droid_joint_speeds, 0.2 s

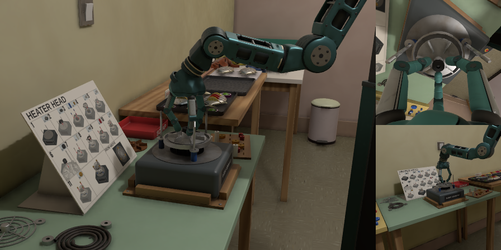R joints 24 19 85 -15 -67 -156, 498 -217 160, -1 0 -100, -69 72 1, 34, tips 0 -26 153, 23 13 152, -22 12 153. Torso joints 839. Base. Camera 1060 748 517, -48 -82 -30, -87 50 1

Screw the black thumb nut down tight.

[0.12, -0.04, 0.06, 0.51, 0.13, -0.74, 0.77, 0.000, 0.000, 0.000, 0.000, 0.000, 0.000, 0.000, 0.000, 0.000, 0.000, 0.000, 0.000, 0.00]
